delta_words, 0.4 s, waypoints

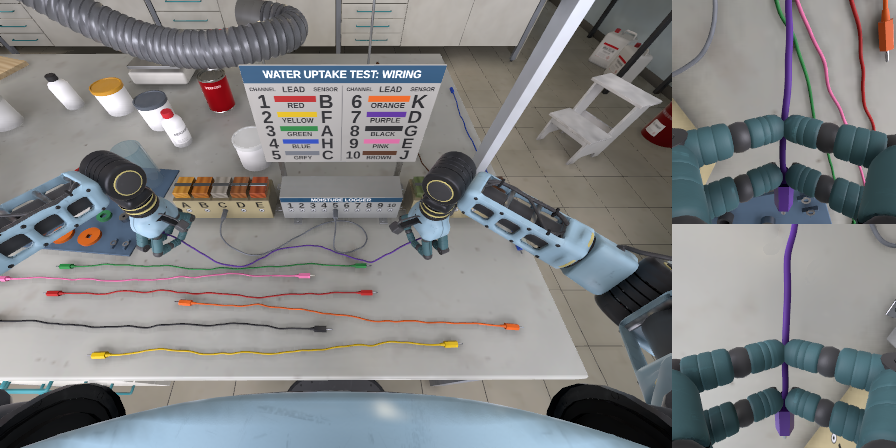R 195 546 312, 3 100 2, -37 -1 93, 0, tips 19 -6 108, 19 7 108, -19 8 108, -19 -8 108. L -378 546 317, -4 100 1, -38 0 -92, 0, tips 19 6 109, 19 -7 109, -19 -9 109, -19 9 108. Base. Head 0 56. Camera 643, 0 83 55, 100 0 0

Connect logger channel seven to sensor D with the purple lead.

R left 36 up 21 tipaway 1 ccw 18 tipright 1t500503498i500493495m500493495r500506496 L right 32 up 20 near 2 cw 18 tipleft 1 open 1t500495497i500506496m500506496r500494496 B500500500 E501499
